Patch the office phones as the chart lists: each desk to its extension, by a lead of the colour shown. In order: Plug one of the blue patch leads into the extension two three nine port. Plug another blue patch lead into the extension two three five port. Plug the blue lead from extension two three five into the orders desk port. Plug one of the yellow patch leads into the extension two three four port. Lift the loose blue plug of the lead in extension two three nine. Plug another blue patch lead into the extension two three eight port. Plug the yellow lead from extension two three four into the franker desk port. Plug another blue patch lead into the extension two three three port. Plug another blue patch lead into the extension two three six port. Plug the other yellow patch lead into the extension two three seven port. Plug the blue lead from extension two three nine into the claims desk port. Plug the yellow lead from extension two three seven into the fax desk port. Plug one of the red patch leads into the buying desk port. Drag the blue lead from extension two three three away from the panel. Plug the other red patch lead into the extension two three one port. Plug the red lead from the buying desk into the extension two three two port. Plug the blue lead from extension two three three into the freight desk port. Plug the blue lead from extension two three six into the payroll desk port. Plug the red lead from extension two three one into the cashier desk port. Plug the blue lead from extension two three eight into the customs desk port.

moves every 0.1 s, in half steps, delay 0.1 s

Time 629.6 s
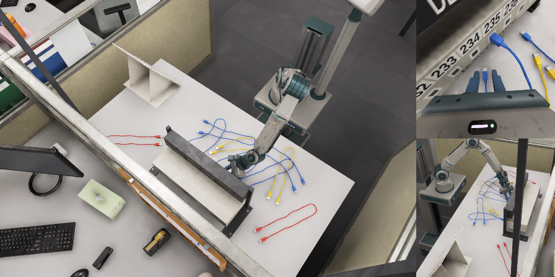C562 R506850385436576492488500599028e581738434

hold
R500516500
R498530499
R497538498
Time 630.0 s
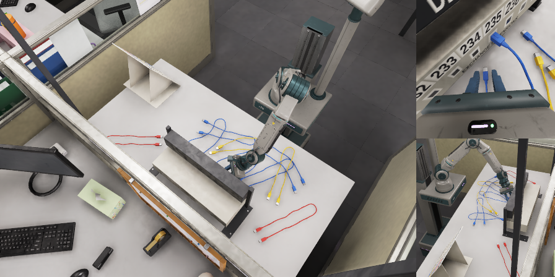C562 R506851385436577492487500599028e581739433

R497534498
R500520500
R500508500
hold
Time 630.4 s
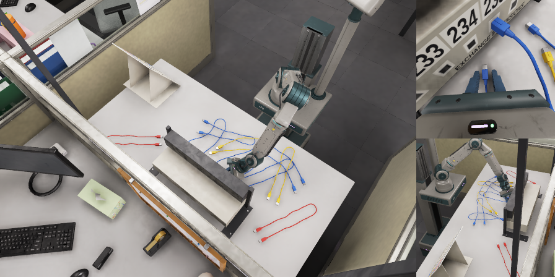C562 R505857385436577492487500599028e582743429

hold
R500498500500500500472
hold
R500500500
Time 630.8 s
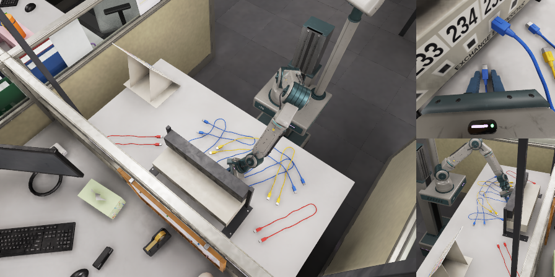C562 R505857385436577492487500599013e582744429

hold
R502496501
R506476506
R510452514
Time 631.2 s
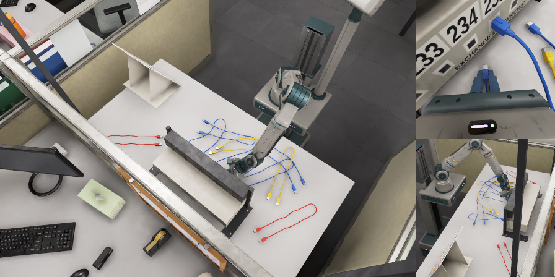C562 R505857385436577492487500599013e582743429

R515426521500498500500
R515408529500494500500e500428574
R510400533500484500500e500422590
R503398535502474501500e499424599
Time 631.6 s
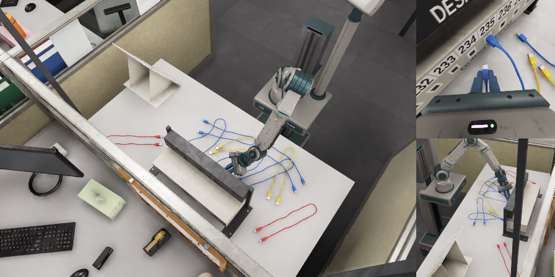C562 R508843389436577490485500599013e583732439

R499402535500466500500
R495410535500462500500
R493422536500460500500
R493434536500460500500
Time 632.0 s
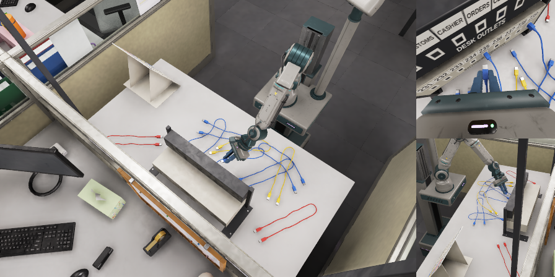C562 R508823396440577477464500593013e582718460

R495448535500460500500
R496462533500462500500
R494478525500468500500
R490486515500476500500
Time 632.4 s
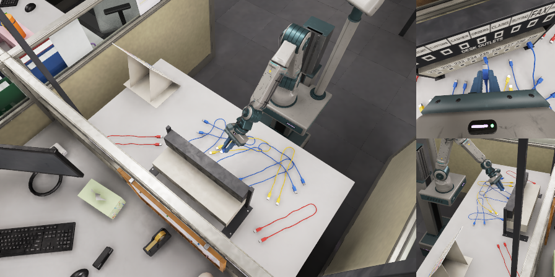C562 R507813403448577463442500582013e580711479

R489494510500480500500
R485494502500480500500
R472500484500482500500
R459506464500486500500
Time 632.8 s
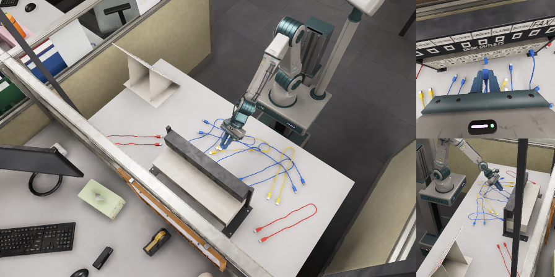C562 R505810406456577454428500569013e575711487

R459512457500492500500
R469510463
R485504483
R496502495
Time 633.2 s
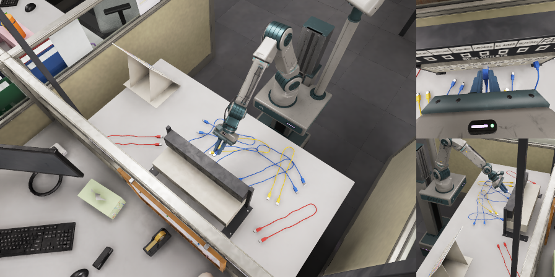C562 R497812398459577451424500564013e564714484

hold
hold
hold
hold
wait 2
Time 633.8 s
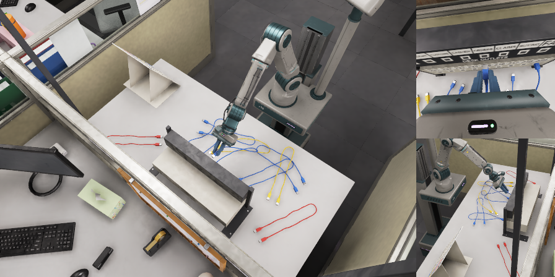C562 R497812398459577451424500565013e564715483

hold
R494498494503498499500
R488496485
R483498482
R486500481
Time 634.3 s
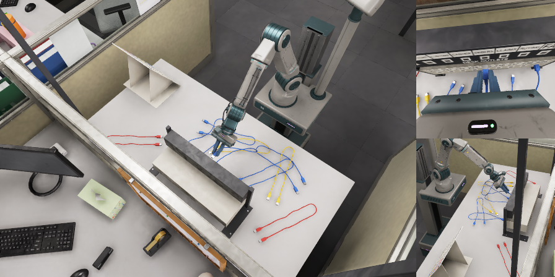C562 R495812396459577452423499564013e562715483

R490500486
R492500490
R493500493
R493500493
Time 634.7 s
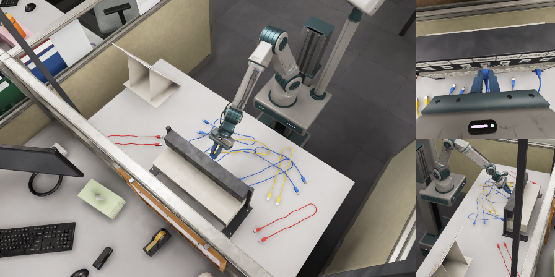C562 R493812394459577452423499564013e560717481

R492498490
R490498489
R490498486
R490500486
